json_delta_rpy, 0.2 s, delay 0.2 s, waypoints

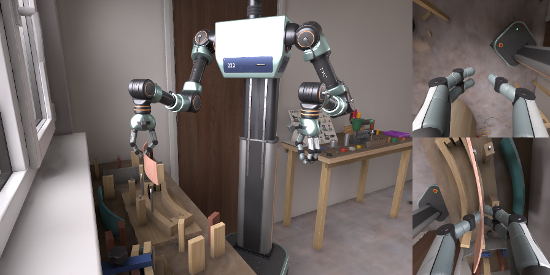R 560 -235 1030, 5 0 -100, 73 -69 4, 0, tips 0 -7 144, 12 8 145, -12 8 146. L 305 299 1017, 0 0 -100, -75 -66 1, 23, tips 0 21 145, 12 -19 146, -12 -19 146. Base. Camera 1252 404 1320, -85 -46 -25, -48 88 -1

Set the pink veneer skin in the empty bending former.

{"right": {"position": {"x": 20.1, "y": 35.1, "z": -11.9}, "rotation": {"roll": 0.2, "pitch": -0.4, "yaw": 5.5}, "thumb": {"thumb_x": 0.0, "thumb_y": 15.7, "thumb_z": -8.4}, "index": {"index_x": 0.0, "index_y": -12.7, "index_z": -5.4}, "middle": {"middle_x": 0.0, "middle_y": -12.7, "middle_z": -5.6}}, "left": {"position": {"x": -0.2, "y": 0.1, "z": 0.0}, "rotation": {"roll": 0.4, "pitch": -0.2, "yaw": 0.2}, "grip": 0.19, "thumb": {"thumb_x": 0.0, "thumb_y": 0.8, "thumb_z": -0.1}, "index": {"index_x": 0.0, "index_y": 0.0, "index_z": -0.1}, "middle": {"middle_x": 0.0, "middle_y": 0.0, "middle_z": -0.1}}, "base": {"forward": 0.2, "left": 0.9, "turn_left": 0.0}}
